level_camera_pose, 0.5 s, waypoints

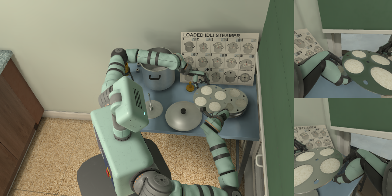R 199 1233 855, -18 70 69, 96 -2 28, 28, tips 13 11 105, 13 67 105, 5 37 63. L 148 1231 1012, 25 71 -66, -95 3 -32, 22, tips 12 -16 104, 13 -63 105, 5 -37 56. Base. Camera 1412, -9 78 62, 99 12 0
R550808464482570569596498528028t500500500i500500500m500500500 L537808503525571434405503468022t500500500i500500500m500500500 B500500500

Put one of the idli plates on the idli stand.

R534808455482571568596498527028t501500499 L523808494523571434405502470026t501502500i500497500m500500505
